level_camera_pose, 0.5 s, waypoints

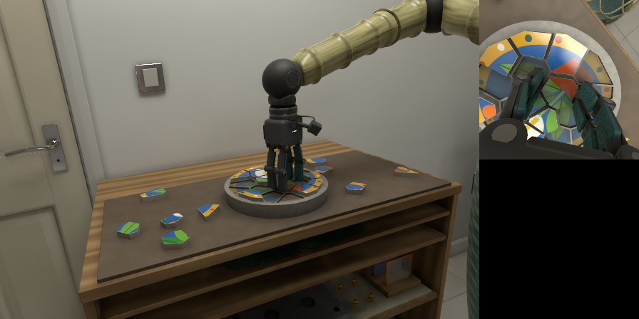R 91 275 698, 1 100 0, -67 0 -74, 57. Base. Camera 343, -2 30 95, 100 7 0
R523569425501600500433500426057 B500500500

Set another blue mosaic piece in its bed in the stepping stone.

R526567425501600500435500424056
